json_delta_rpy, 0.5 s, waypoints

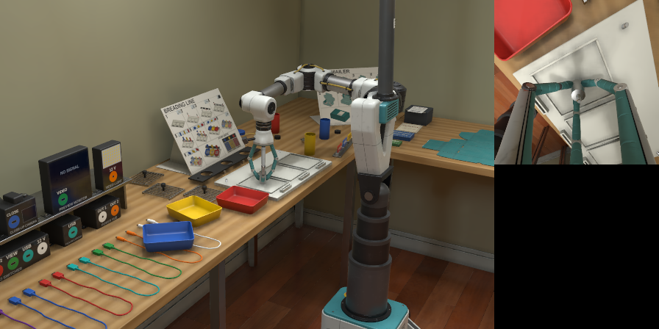R 431 86 891, 0 0 -100, 52 -86 0, 19, tips 0 -14 197, 15 8 198, -15 8 198. Base. Camera -685 2014 1794, 49 -80 -35, -85 -53 0

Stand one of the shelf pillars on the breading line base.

{"arm": {"position": {"x": 41.9, "y": 19.0, "z": 31.0}, "rotation": {"roll": -0.8, "pitch": -0.3, "yaw": 19.8}, "grip": 0.13, "thumb": {"thumb_x": 0.0, "thumb_y": 22.9, "thumb_z": -9.0}, "index": {"index_x": -35.0, "index_y": -19.0, "index_z": -18.0}, "middle": {"middle_x": 34.9, "middle_y": -19.0, "middle_z": -17.9}}, "base": {"forward": 0.0, "left": -0.1, "turn_left": 0.0}}
